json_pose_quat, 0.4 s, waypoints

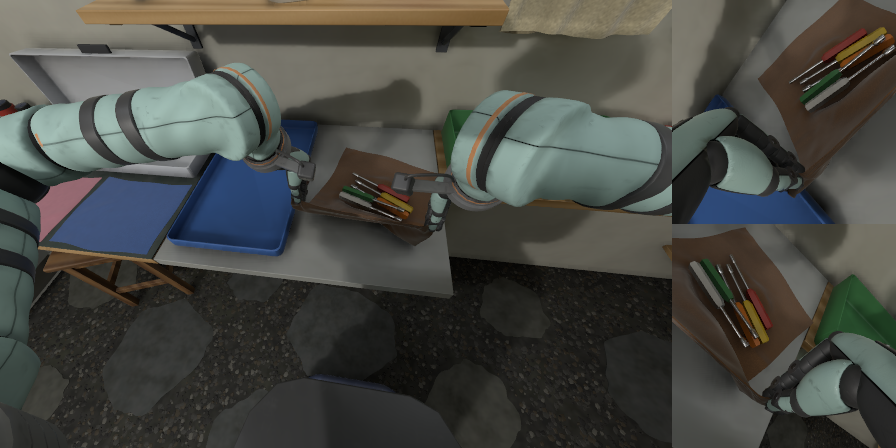R 443 -96 128, -22 4 -97, 96 -16 -23, 0, tips 12 38 105, 18 41 105, 2 39 104. L 477 131 123, -21 3 -98, -96 15 21, 0, tips 12 -36 105, 18 -42 105, 3 -39 104. Base. Head 9 41. Camera 213 13 455, 54 11 -83, 14 -99 -4
{"right": {"position": [0.443, -0.096, 0.128], "rotation": [0.087, -0.757, -0.644, 0.074], "gripper": 0.000, "thumb": [0.012, 0.038, 0.105], "index": [0.018, 0.041, 0.105], "middle": [0.002, 0.039, 0.104]}, "left": {"position": [0.477, 0.131, 0.123], "rotation": [0.071, 0.645, -0.757, -0.081], "gripper": 0.000, "thumb": [0.012, -0.036, 0.105], "index": [0.018, -0.042, 0.105], "middle": [0.003, -0.039, 0.104]}, "base": [0.000, 0.000, 0.000], "head": [0.149, 0.719]}

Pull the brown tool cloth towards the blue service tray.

{"right": {"position": [0.423, -0.099, 0.098], "rotation": [0.088, -0.756, -0.645, 0.075], "thumb": [0.016, 0.067, 0.088], "index": [0.015, 0.021, 0.094], "middle": [0.004, 0.031, 0.100]}, "left": {"position": [0.448, 0.127, 0.093], "rotation": [0.080, 0.655, -0.746, -0.090], "thumb": [0.017, -0.068, 0.088], "index": [0.015, -0.021, 0.094], "middle": [0.004, -0.030, 0.099]}, "head": [0.147, 0.720]}
